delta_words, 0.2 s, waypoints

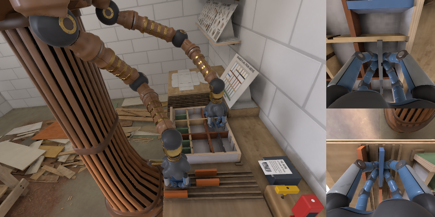R -29 727 442, 0 100 0, 74 0 67, 16, tips 0 -17 179, 19 2 179, 2 18 179, -17 -1 178. L 244 718 806, 2 100 1, 75 -2 66, 19, tips 0 20 178, 19 -3 178, 2 -19 178, -18 3 178. Base. Camera 793, -8 56 82, 99 13 0

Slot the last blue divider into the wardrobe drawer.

R up 34 close 16t500509496i489496494m497489494r509502495 L right 2 up 30 away 11 ccw 1 open 12t500507500i508502500m498492500r492498500 B500500500
